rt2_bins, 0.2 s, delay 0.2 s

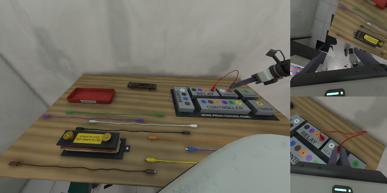R 330 -750 80, 58 0 -81, -3 -100 -2, 12. L 411 326 286, 0 0 -100, 0 -100 0, 128. Base. Head -29 42. Camera 144 -40 439, 66 -36 -66, -48 -88 0

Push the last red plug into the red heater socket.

0 126 128 122 127 126 128 255 128 128 128 128 128 128 0 128 128 128 128 128
